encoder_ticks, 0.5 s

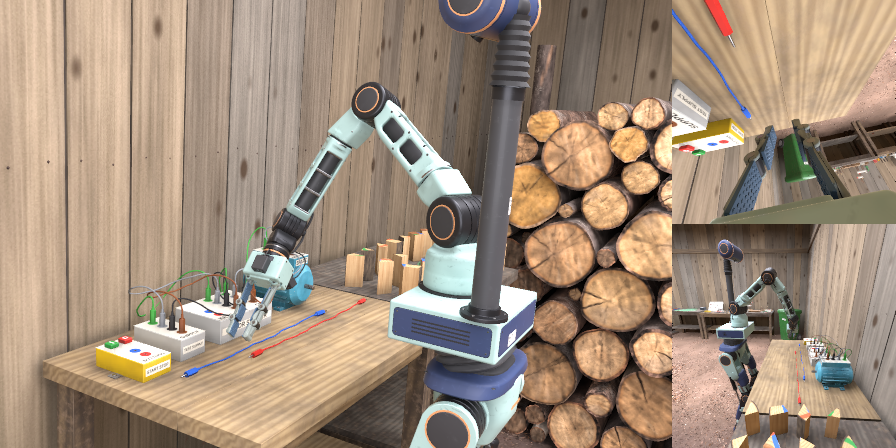R joints 24 48 26 114 41 35 44, 454 168 113, -4 67 -74, -100 -7 -1, 31. Torso joints 426. Base. Camera -438 1335 646, 49 -85 -19, -86 -51 6
2326,2595,2349,3348,2514,2444,2552,31,426,0,0,2048

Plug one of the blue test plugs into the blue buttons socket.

2323,2767,2395,3269,2594,2362,2471,31,426,0,0,2048
